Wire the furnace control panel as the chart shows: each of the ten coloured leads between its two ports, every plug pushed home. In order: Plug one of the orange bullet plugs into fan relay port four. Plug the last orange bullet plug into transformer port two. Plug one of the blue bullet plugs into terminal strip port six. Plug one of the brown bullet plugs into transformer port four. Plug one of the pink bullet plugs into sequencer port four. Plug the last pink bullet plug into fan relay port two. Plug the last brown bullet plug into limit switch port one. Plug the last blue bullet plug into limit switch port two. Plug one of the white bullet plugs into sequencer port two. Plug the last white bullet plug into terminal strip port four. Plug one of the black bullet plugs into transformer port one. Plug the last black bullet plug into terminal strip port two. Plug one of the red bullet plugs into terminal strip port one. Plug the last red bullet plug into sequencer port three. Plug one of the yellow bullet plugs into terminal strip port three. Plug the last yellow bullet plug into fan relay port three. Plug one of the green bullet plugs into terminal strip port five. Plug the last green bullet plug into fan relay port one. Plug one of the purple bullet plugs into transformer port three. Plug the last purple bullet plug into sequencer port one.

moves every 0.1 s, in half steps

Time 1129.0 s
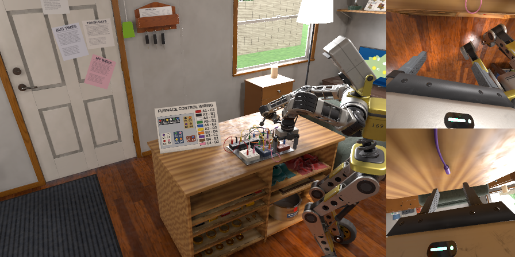C527 R647731724559564550435500576057e679664689 L618705581500600500597500526110e612611520

R500520500500500500467
R500538500
R499544498
R497538499
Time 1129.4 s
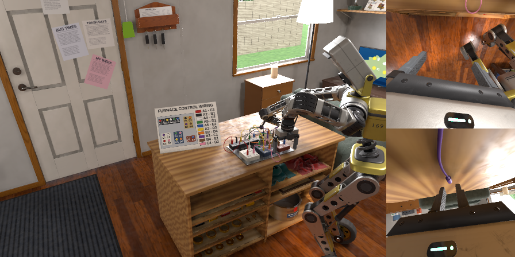C527 R647738724559564549436500576024e678669685 L618705581500600500597500526110e612611520

R499528498
R500520500
R500512500500502500500
R500506500
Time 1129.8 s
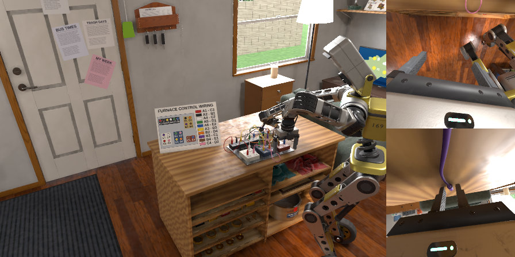C527 R647742724559564549436500577024e676672681 L618705581500600500597500526110e612611520

hold
hold
R500500500500500500475
hold
hold
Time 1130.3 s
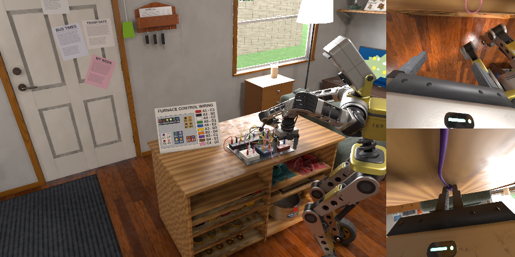C527 R647742724559564549436500577010e676673681 L618705581500600500597500526110e612611520

hold
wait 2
R500470500
R500438500e517448544
R498410501498502504500
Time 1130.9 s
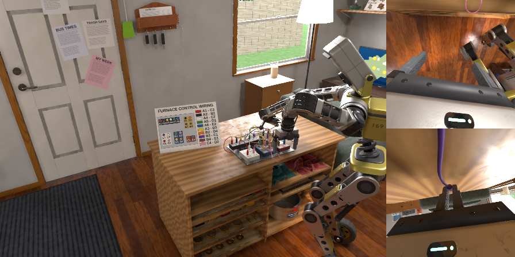C527 R647736724559564549436500577010e678667686 L618705581500600500597500526110e612611520

R500400500496504505500
R498394497491510511500
R497396495487516516500
R493396493484520523500e531430530
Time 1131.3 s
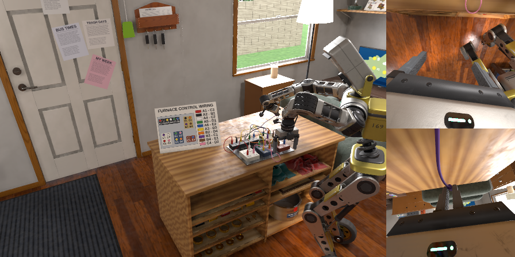C527 R646714723556572541441500581010e684653695 L618705581500600500597500526110e612611520

R491398489484520523500e525418520 Le501496504
R485400481485520524500e514418510
R475406469485520524500e511438502
R457426449486520526500e496460493
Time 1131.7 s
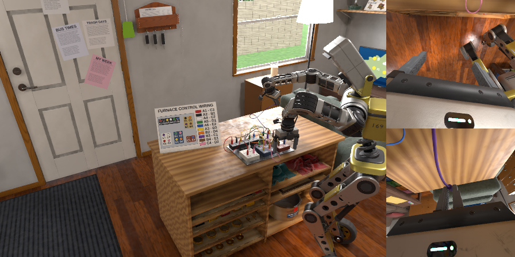C527 R643692719546585524454500589010e689637698 L618705581500600500597500526110e612611520

R443450432487522528500e484474487
R433476420490522528500
R427492414490520528500
R425502413490520528500
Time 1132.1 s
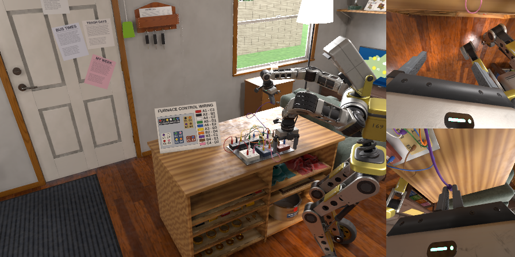C527 R629685702530595511468499595010e684634695 L618705580500600500597500526110e612611520

R425502413491522530500
R427500414492522532500e483498485
R427500414494520530500
R427500414495520532500
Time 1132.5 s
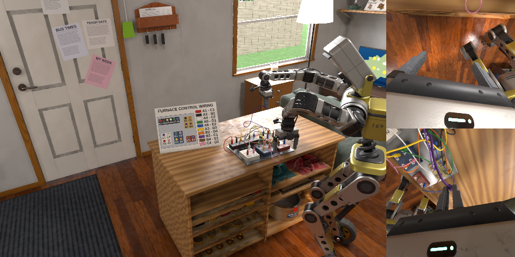C527 R613685683510600502484500599010e679635691 L618705581500600500597500526110e612611520

R427502414497520531500
R427500414498520533500
R428500413499520532500e474496472
R429500415499520532500
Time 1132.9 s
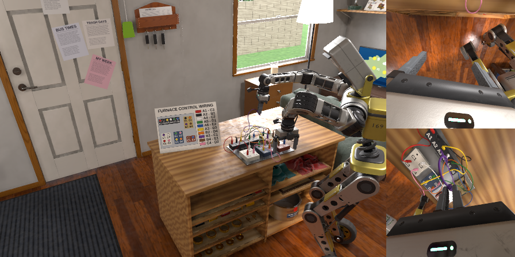C527 R598686664486599500499500600010e674636685 L618705581500600500597500526110e612611520

R428498416501520531500
R428500416502520532500
R429504418504520531500
R434516422505520530500
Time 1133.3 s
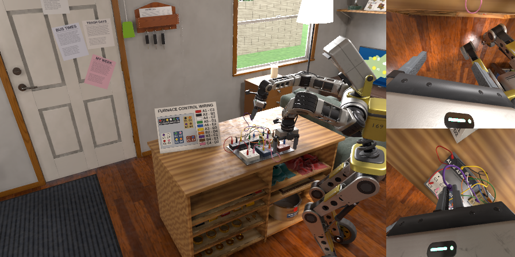C527 R582686646465593505515500599010e666636675 L618705581500600500597500526110e612611520

R438536428507520529500e464512438
R453564447507520529500
R469586468507520529500
R483600482509518528500
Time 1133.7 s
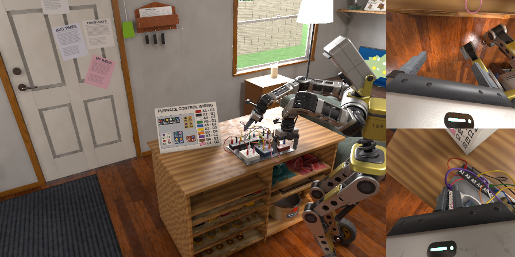C527 R572698634448584516529500596010e660642664 L618705580500600500597500526110e612611520

R492602491508516523500
R497600495506510513500e493554476
R498594501e496548476
R499572503501500502500
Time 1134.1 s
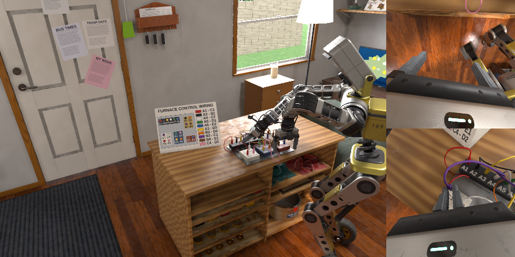C527 R571719632441577524537500593010e659654659 L618705580500600500597500526110e612611520

R501550502
R501530502
R502516499
R500508500
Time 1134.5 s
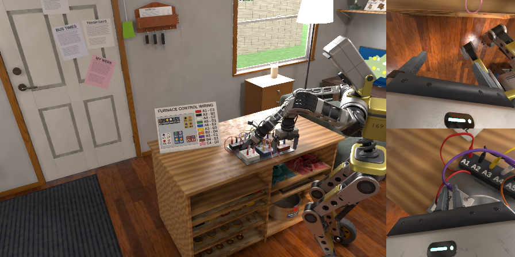C527 R571727632440576524537500593010e659658658 L618705581500600500597500526110e612611520

hold
hold
hold
R500506500
R500512500
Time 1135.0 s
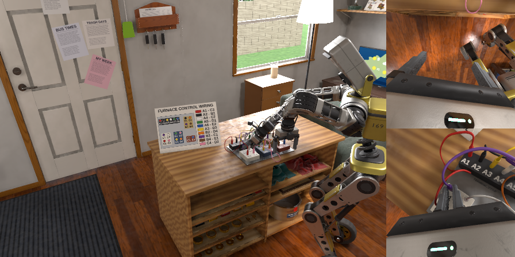C527 R571728632440577524537500593010e659659657 L618705581500600500597500526110e612611520

R500514500
R500514500
R500518500
R500524500
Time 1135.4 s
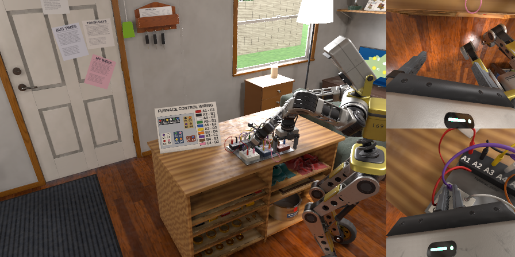C527 R571730632440576524537500593010e659661656 L618705580500600500597500526110e612611520

R500530500
R500534500
R500528500
hold
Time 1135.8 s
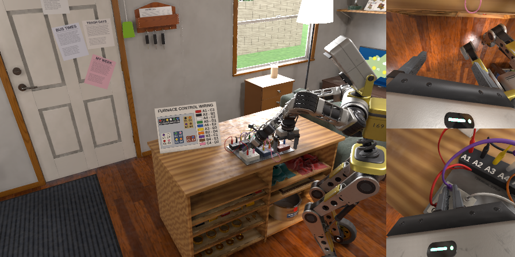C527 R571732632438575525537500593010e659663655 L618705580499600500597501526110e612610520

R500520500
R500512500
R500510500
hold
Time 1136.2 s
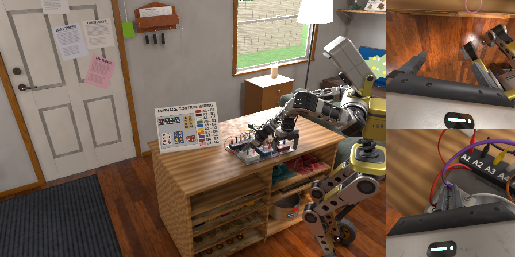C527 R571732632439576524537500593010e659662656 L618705580500600500597500526110e612611520

hold
hold
R498502501500500500500
hold
hold
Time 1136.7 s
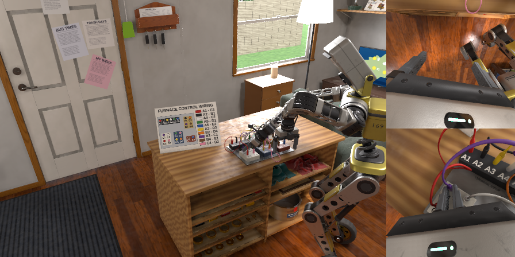C527 R571732632439576524537500593010e659662656 L618705580500600500597500526110e612611520

hold
R500500500
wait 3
R500500500500500500514
R500500500500500500510
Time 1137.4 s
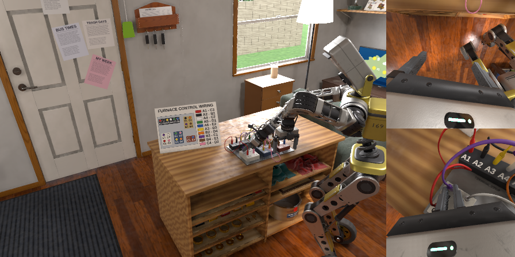C527 R571732632439576524537500593024e659662656 L618705581500600500597500526110e612611520

hold
hold
hold
R508482497499500498500
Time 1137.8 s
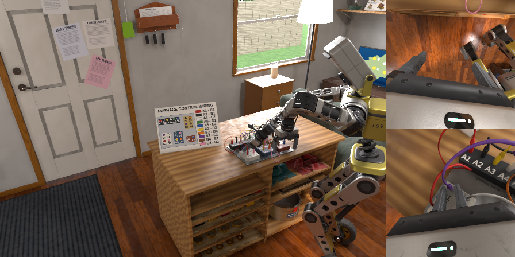C527 R571732632439576524537500593020e659662656 L618705581500600500597500526110e612611520

R517450493
R523422492499500498500
R524406493e504438536
R519398497499500498500e505430530
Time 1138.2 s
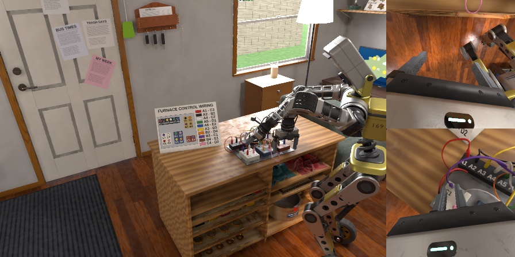C527 R575720631440576523536500593020e660653663 L618705581500600500597500526110e612611520

R514396500499500496500
R514398503497500488500
R515400504491500479540
R527404508490500473540
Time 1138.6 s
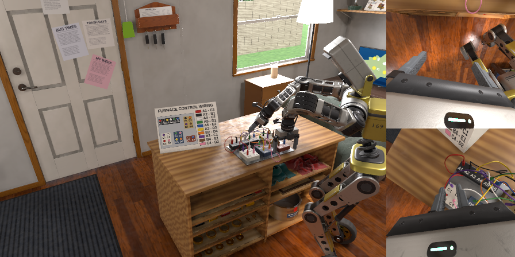C527 R579695631446582521536500593041e661640667 L618705581500600500597500526110e612611520

R546414515488500472539e515448519
R569438524487500470500
R590468531487500470500
R601490536489500469500
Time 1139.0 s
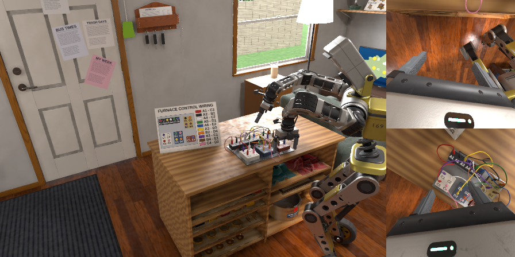C527 R593681636465593513536500593080e667632675 L618705580500600500597500526110e612611520

R605498539489500469500
R606500538489502469500e547498557
R608502536489502469500e550498553
R600500535488500472500
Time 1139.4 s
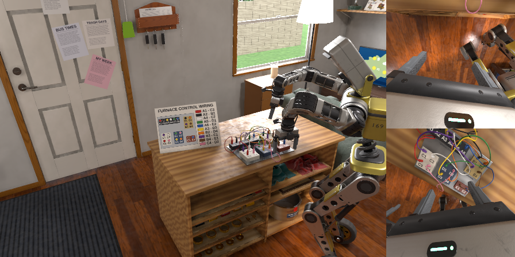C527 R615680644487599505536500593080e677631688 L618705581500600500597500526110e612611520

R588500531490500473500
R559502521492500481500
R527504508
hold
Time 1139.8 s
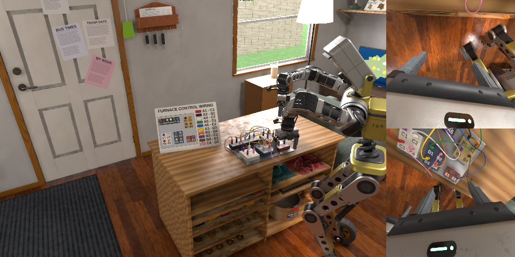C527 R628680649499600500536501593080e684633694 L618705581500600500597500526110e612611520

R500502500501502497500
hold
hold
hold
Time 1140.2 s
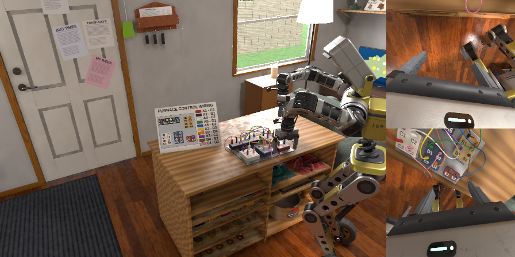C527 R628680649500600500536500593080e684633694 L618705581500600500597500526110e612611520

hold
hold
hold
hold
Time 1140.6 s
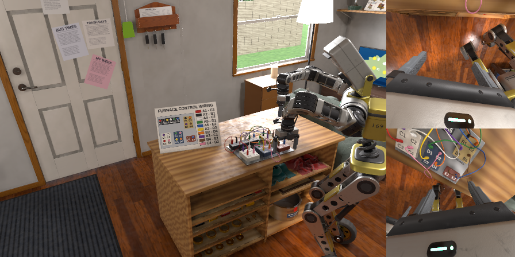C527 R628680649500600500536500593080e684633694 L618705581500600500597500526110e612611520

hold
hold
hold
hold
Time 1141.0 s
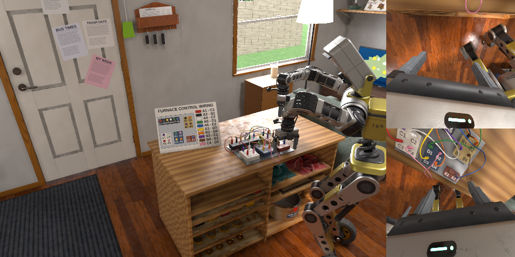C527 R628680649500600500536500593080e684633694 L618705581500600500597500526110e612611520

done
